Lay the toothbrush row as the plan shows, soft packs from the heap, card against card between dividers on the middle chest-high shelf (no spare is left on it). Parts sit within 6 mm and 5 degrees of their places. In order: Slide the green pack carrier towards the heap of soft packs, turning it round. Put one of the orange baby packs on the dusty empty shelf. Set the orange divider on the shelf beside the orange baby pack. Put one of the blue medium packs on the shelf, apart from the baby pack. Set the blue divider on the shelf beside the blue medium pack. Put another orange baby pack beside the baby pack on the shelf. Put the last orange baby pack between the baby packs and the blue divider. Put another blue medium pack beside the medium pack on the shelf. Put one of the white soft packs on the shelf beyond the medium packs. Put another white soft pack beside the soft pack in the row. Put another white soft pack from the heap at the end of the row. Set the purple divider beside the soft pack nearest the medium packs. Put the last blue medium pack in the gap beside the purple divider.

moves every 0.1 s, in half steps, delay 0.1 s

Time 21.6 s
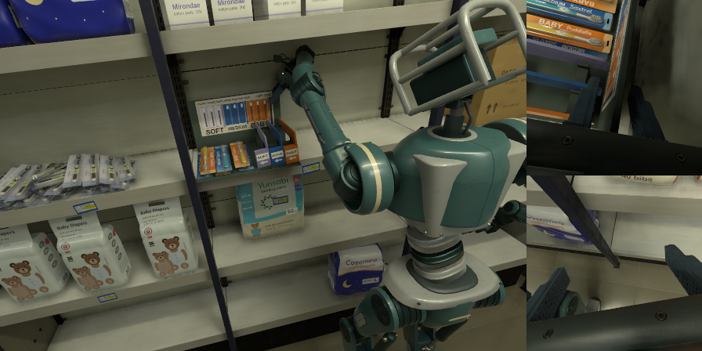C529 R683703473467577555586500551110e695639372 L498571529430570486481500598034e527548464

L590502512
L578496495500510500500
L549498474500520502500
L523496455500528504500
L508498445500532504500
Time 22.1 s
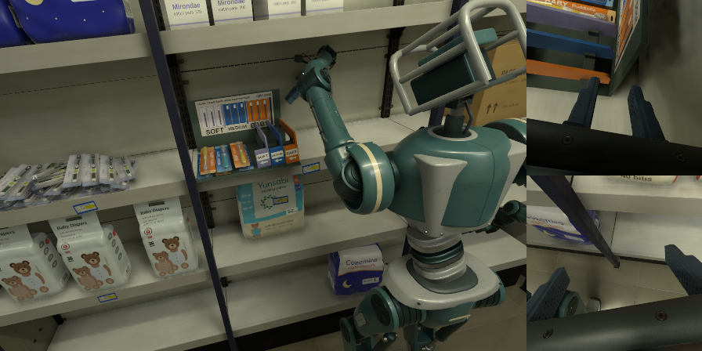C529 R683704473467577555586500551110e695639372 L516572528428569494491500600034e532545463

L494498444500534504500
L480500446498536504500
L464502448498536502500
L450504449498536500500
L442504452500534500500e418510413
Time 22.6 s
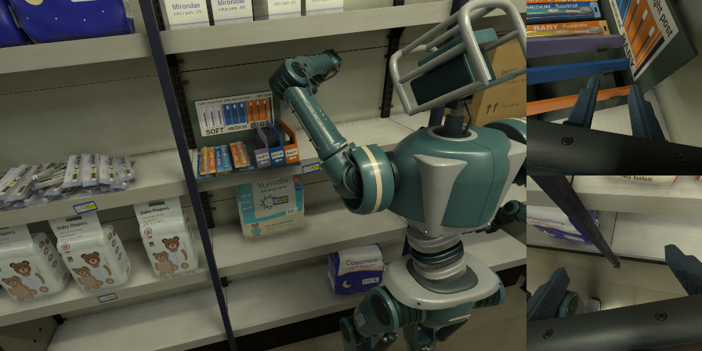C529 R683704473467577555586500551110e695639372 L511572513428567518525500597034e512535442

L438504453500534500500e414526411
L440502452498536500500e407554420
L440504452498536500500e405578426
L436504451500536500500e411596425
L434506449500534500500e423606426
